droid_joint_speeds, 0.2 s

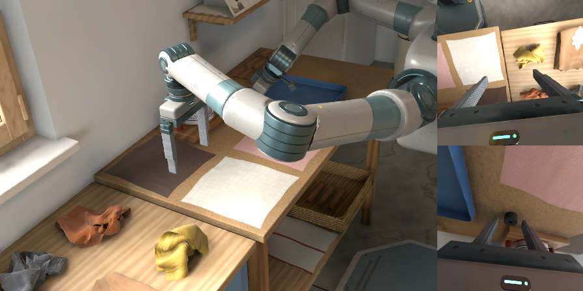R joints 99 21 -115 105 -126 62 -89, 707 -41 27, 57 8 -82, -14 99 0, 65. L joints 138 69 -126 95 106 -97 22, 529 533 227, 0 0 -100, 0 100 0, 128. Torso joints 600. Base. Camera -193 1446 990, 48 -69 -54, -85 -53 -7

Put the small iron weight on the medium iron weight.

[0.00, 0.00, 0.00, -0.01, 0.00, 0.00, -0.01, 0.49, 0.00, 0.00, 0.00, 0.00, 0.00, 0.00, 0.00, 0.00, 0.000, 0.000, 0.000, 0.00]
